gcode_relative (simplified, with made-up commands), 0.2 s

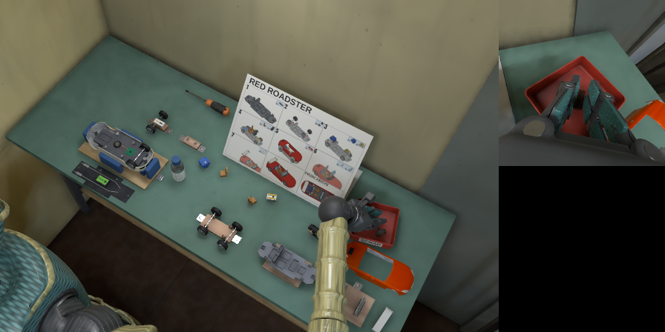R 773 -711 818, 51 -48 -72, -69 -73 -1, 17. Camera -39 -687 2355, 45 22 -87, 47 -88 1

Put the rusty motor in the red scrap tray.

G91 G1 X0.1 Y-0.2 Z-2.4 A0.0 B0.0 C0.0 S0.0
